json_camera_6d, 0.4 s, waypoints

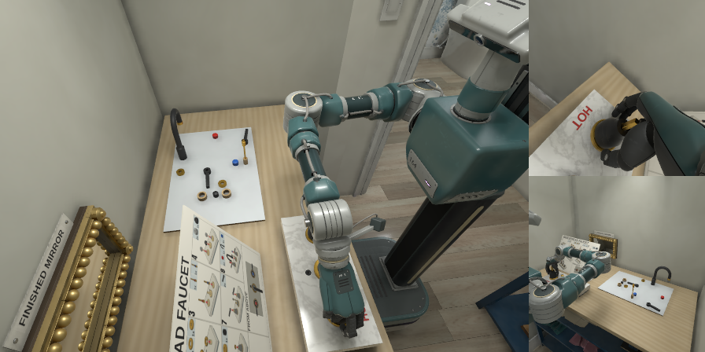R 165 287 589, 1 69 73, 24 70 -67, 55, tips 15 12 125, 24 82 126, 6 82 126, -10 41 63, -22 40 57. Base. Camera 717, -2 -67 -74
{"arm": {"position": [0.165, 0.287, 0.589], "rotation": [0.970, -0.185, 0.161, 0.245, 0.701, -0.670], "gripper": 0.055, "thumb": [0.015, 0.012, 0.125], "index": [0.024, 0.082, 0.126], "middle": [0.006, 0.082, 0.126], "ring": [-0.010, 0.041, 0.063], "little": [-0.022, 0.040, 0.057]}, "base": [0.000, 0.000, 0.000]}

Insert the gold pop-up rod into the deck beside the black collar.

{"arm": {"position": [0.160, 0.232, 0.537], "rotation": [0.974, -0.172, 0.149, 0.227, 0.704, -0.673], "gripper": 0.055, "thumb": [0.015, 0.012, 0.125], "index": [0.024, 0.082, 0.126], "middle": [0.006, 0.082, 0.126], "ring": [-0.010, 0.041, 0.066], "little": [-0.021, 0.039, 0.060]}, "base": [0.000, 0.000, 0.000]}
